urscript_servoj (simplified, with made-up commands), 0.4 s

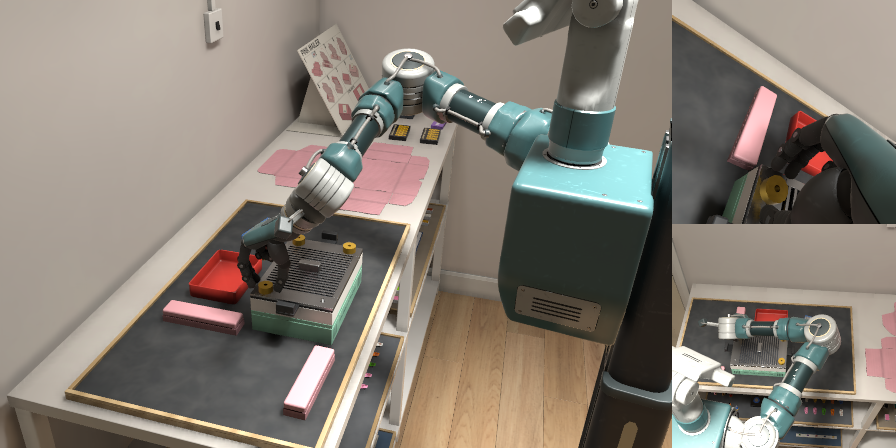R joints 102 23 -109 114 56 -75 100, 509 38 114, 0 1 -100, 100 0 0, 32, tips 16 23 124, 24 69 126, 6 71 126, -10 41 66, -21 39 60. Torso joints 646. Base. Camera 20 855 743, 35 -81 -48, -91 -41 2
servoj([1.7722, 0.4021, -1.9027, 1.9909, 0.9701, -1.3137, 1.7443])
rq_move(169)
set_thumb([0.016, 0.023, 0.124])
set_index([0.024, 0.069, 0.126])
set_middle([0.006, 0.071, 0.126])
set_ring([-0.010, 0.041, 0.066])
set_little([-0.021, 0.039, 0.060])
set_torso([0.646])
set_base([0.000, 0.000, 0.0000])

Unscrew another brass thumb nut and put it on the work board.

servoj([1.7155, 0.2192, -1.8447, 1.8273, 1.1298, -1.7049, 2.2429])
rq_move(205)
set_thumb([0.015, 0.028, 0.124])
set_index([0.024, 0.059, 0.126])
set_middle([0.007, 0.063, 0.126])
set_base([0.000, 0.000, -0.0003])
